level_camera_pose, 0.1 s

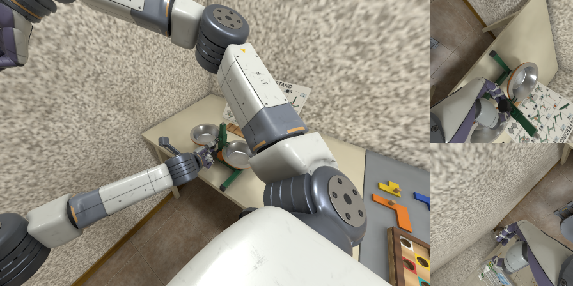R -463 52 284, -68 0 -74, -28 92 26, 32, tips 15 23 124, 24 71 125, 6 70 125, -10 40 66, -21 39 59. L -13 418 414, 61 5 79, 33 -93 -19, 25, tips 15 -26 124, 23 -66 125, 7 -66 125, -10 -43 56, -22 -42 51. Base. Head -47 44. Camera 1425, 0 69 72, 100 0 0
R384513321432500426472592526032t500500500i500500500m500500500r500500500l500500500 L497604354561505579533407481025t500500500i500500500m500500500r500500500l500500500 B500500500 E500500

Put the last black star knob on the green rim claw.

R384513321432500426472592526033t499500500 L497605354561505579533407481010t502482495i499509498m499506498l501501501
